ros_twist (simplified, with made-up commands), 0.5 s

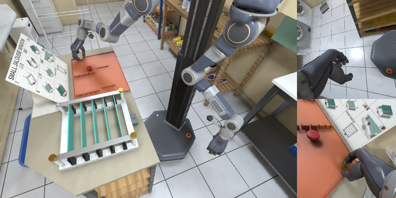R 231 -715 879, 0 0 -100, 100 -6 0, 18, tips 15 30 124, 24 62 125, 6 64 125, -10 40 60, -21 39 54. L 150 348 706, -42 0 -91, -91 0 42, 38, tips 15 -20 124, 21 -73 125, 4 -74 125, -12 -74 122, -28 -76 110. Base. Camera 678 265 1547, -51 -39 -77, -62 79 1

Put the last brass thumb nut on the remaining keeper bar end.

right_twist: {linear: {x: 0.026, y: 0.027, z: 0.045}, angular: {x: -0.01, y: -0.01, z: 0.06}}
right_gripper: {position: 0.004}
right_thumb: {thumb_x: -0.002, thumb_y: -0.010, thumb_z: 0.002}
right_index: {index_x: 0.001, index_y: 0.005, index_z: 0.002}
right_middle: {middle_x: 0.000, middle_y: 0.002, middle_z: 0.001}
right_ring: {ring_x: 0.000, ring_y: 0.002, ring_z: -0.004}
right_little: {little_x: -0.001, little_y: 0.003, little_z: -0.004}
left_twist: {linear: {x: 0.000, y: 0.000, z: 0.000}, angular: {x: 0.00, y: 0.00, z: 0.00}}
left_gripper: {position: 0.039}
left_thumb: {thumb_x: 0.000, thumb_y: 0.000, thumb_z: 0.000}
left_index: {index_x: 0.000, index_y: 0.000, index_z: 0.000}
left_middle: {middle_x: 0.000, middle_y: 0.000, middle_z: 0.000}
left_ring: {ring_x: 0.000, ring_y: 0.000, ring_z: 0.000}
left_little: {little_x: 0.000, little_y: 0.000, little_z: 0.000}
cmd_vel: {linear: {x: 0.000, y: 0.000}, angular: {z: 0.000}}
